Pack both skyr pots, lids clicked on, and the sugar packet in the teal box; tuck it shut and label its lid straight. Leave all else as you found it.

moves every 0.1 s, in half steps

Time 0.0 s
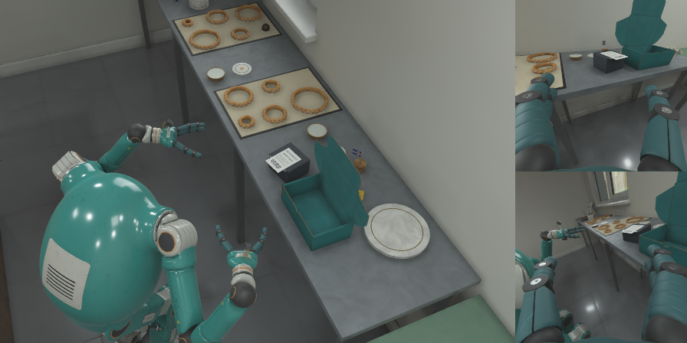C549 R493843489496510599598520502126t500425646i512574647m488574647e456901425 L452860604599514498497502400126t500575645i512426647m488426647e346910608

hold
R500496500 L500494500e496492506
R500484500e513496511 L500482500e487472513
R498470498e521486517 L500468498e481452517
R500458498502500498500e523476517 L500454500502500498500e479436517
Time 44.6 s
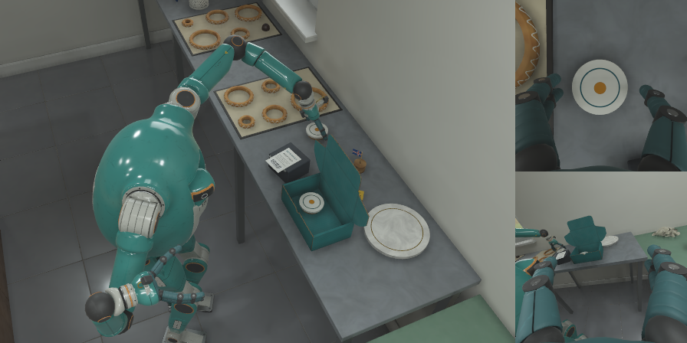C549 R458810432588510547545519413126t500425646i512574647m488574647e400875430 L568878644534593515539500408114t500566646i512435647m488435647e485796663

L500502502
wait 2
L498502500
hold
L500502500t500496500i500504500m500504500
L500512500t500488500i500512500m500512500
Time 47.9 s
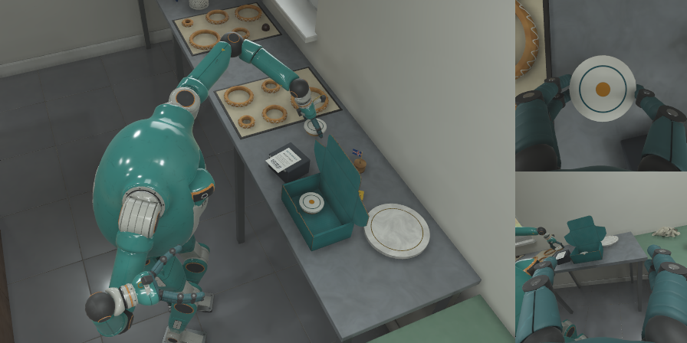C549 R458810432588510547545519413126t500425646i512574647m488574647e400875430 L563870636534593512535500406083t500554646i512453647m488455647e482794664

L448442421496514506500
L445450413496514506500
L443458411496516506500
L443464409496516506500
L447468405496516506500e515484489
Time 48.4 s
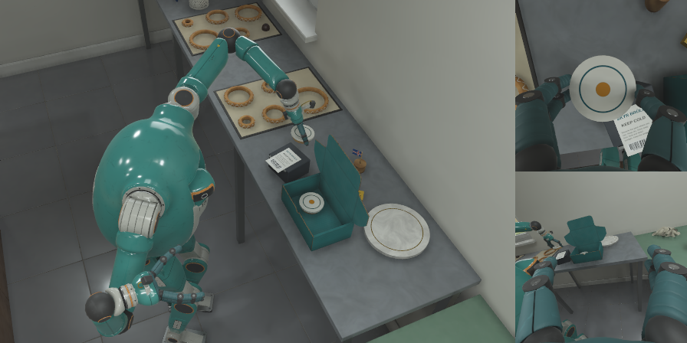C549 R458810432588510547545519413126t500425646i512574647m488574647e400875430 L548858612531595504521497402083t500554646i512453647m488455647e480789664

L453468399496518504500
L461470396496518502500
L470474392496518500500
L486478389496516496500
L500480388496516492500e567494443
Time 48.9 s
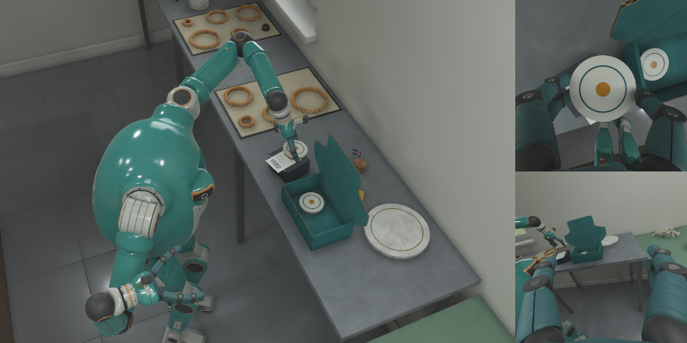C549 R458810432588510547545519413126t500425646i512574647m488574647e400875430 L540851583532595496505494400083t500554646i512453647m488455647e492787656

L512486388497518490500e568494433
L522492389499518490500
L530496389498520492500
L534502390500524496500
L538504392502526496500
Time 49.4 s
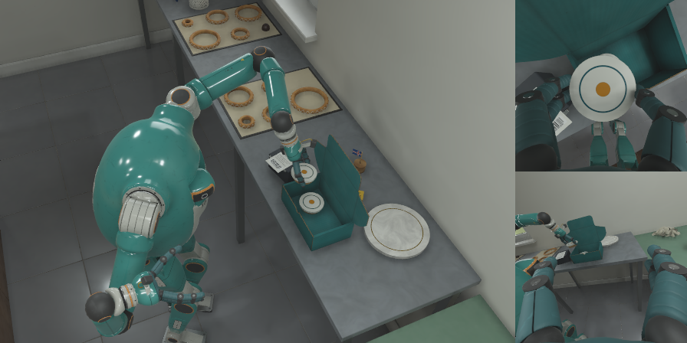C549 R458810432588510547545519413126t500425646i512574647m488574647e400875430 L548849553537592489485495401083t500554646i512453647m488455647e510788635

L538506394504528496500
L537508400506528498500e539508408
L535508408506526500500e529506413
L526506431504520500500e519506435
L516504455502514500500
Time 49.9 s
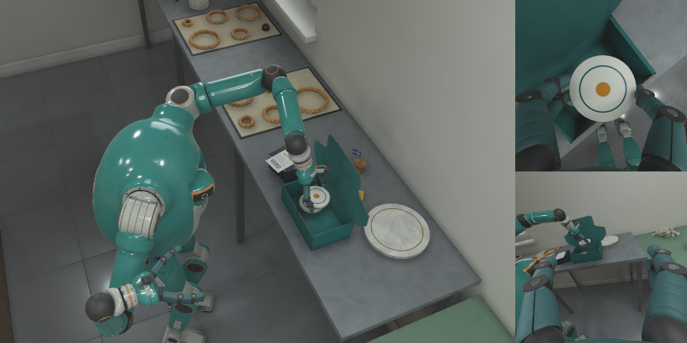C549 R458811432588510547545520413126t500425646i512574647m488574647e400875430 L556852530534593487464500407083t500554646i512453647m488455647e519791612

L509504478
L505498490
hold
hold
hold
L516514497500502500500
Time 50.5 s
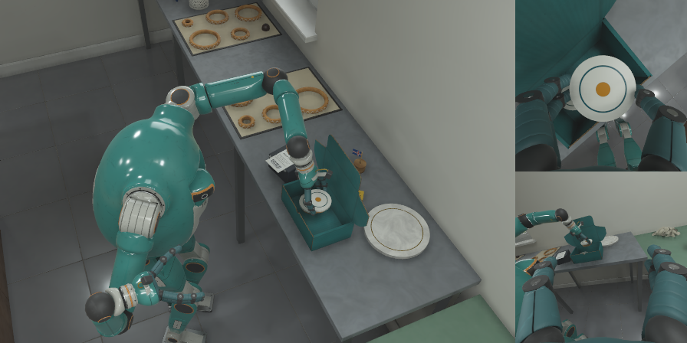C549 R458810432588510547545519413126t500425646i512574647m488574647e400875430 L557852528534593486462500407083t500554646i512453647m488455647e520791609

L534534492
L545558490
L543572490
L526582493
L508584498
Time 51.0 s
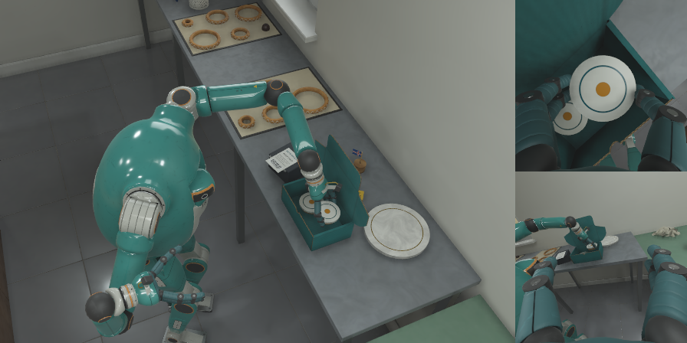C549 R458810432588510547545520413126t500425646i512574647m488574647e400875430 L566865525534593486461500408083t500554646i512453647m488455647e522801604

L500570500
L500552500
L500538500
L498530500
L498516500
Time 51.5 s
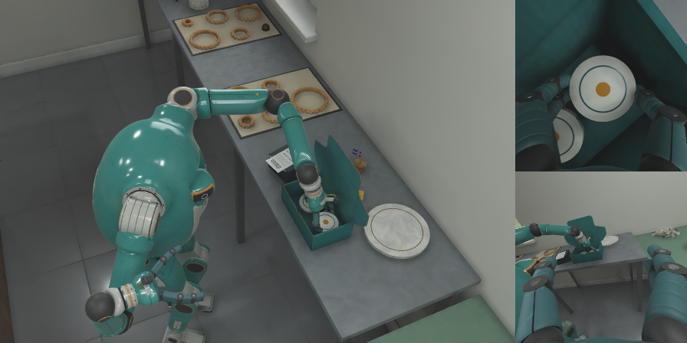C549 R458810432588510547545519413126t500425646i512574647m488574647e400875430 L566882525534593486461500408083t500554646i512453647m488455647e523809602

L500506500
hold
hold
Lt500493500i500507500m500505500
Lt500497500i500502500m500502500
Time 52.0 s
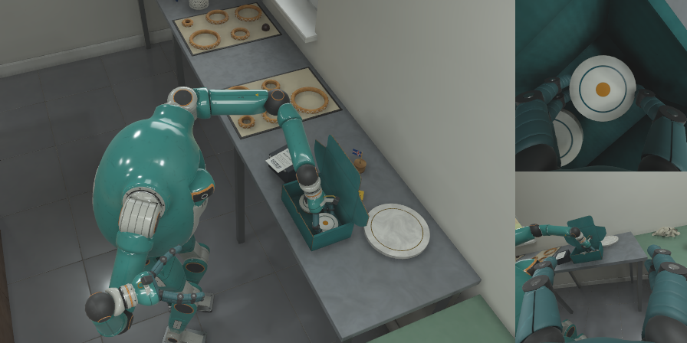C549 R458810432588510547545519413126t500425646i512574647m488574647e400875430 L566882525534593486461500408083t500554646i512453647m488455647e523810602

L500498500t500501500i500499500m500499500
Lt500502500i500498500m500498500
Lt500503500i500497500m500497500
Lt500504500i500496500m500496500
Lt500502500i500495500m500493500
